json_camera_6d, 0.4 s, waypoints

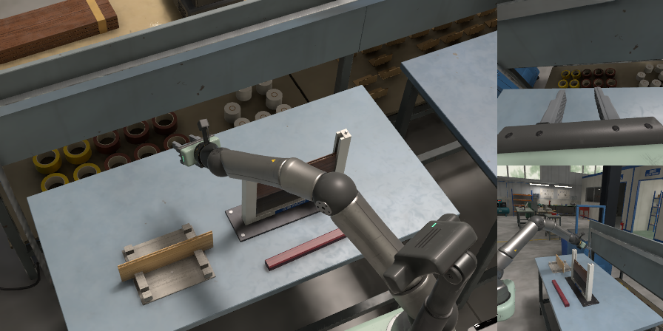R -184 -66 1956, -52 -26 82, 83 -37 41, 45. Base. Camera 2505, 1 -60 -80
{"arm": {"position": [-0.184, -0.066, 1.956], "rotation": [-0.192, -0.894, -0.405, 0.835, -0.366, 0.411], "gripper": 0.045}, "base": [0.000, 0.000, 0.000]}

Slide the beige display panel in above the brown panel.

{"arm": {"position": [-0.257, 0.007, 1.930], "rotation": [-0.413, -0.763, -0.497, 0.544, -0.644, 0.538], "gripper": 0.045}, "base": [0.000, 0.000, 0.000]}
